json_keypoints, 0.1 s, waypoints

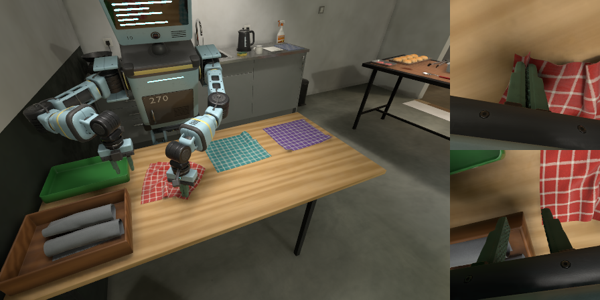R 483 -247 134, -5 0 -100, 0 100 0, 42. L 589 -44 14, 4 -4 -100, -58 -82 1, 2. Base. Camera 1232 -75 681, -77 26 -59, 34 94 -4
{"right": {"points": [488.8, -246.7, 253.9, 483.2, -277.8, 134.0, 483.4, -215.6, 134.0]}, "left": {"points": [584.0, -39.6, 133.9, 582.4, -53.1, 14.1, 595.4, -34.8, 14.0]}, "base": [0.0, 0.0, 0.000]}

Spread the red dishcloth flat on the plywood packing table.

{"right": {"points": [489.0, -246.3, 253.6, 483.3, -277.8, 133.8, 484.4, -215.6, 133.6]}, "left": {"points": [583.2, -39.0, 128.9, 581.9, -52.5, 9.2, 594.0, -35.4, 9.0]}, "base": [-0.3, 0.0, 0.000]}
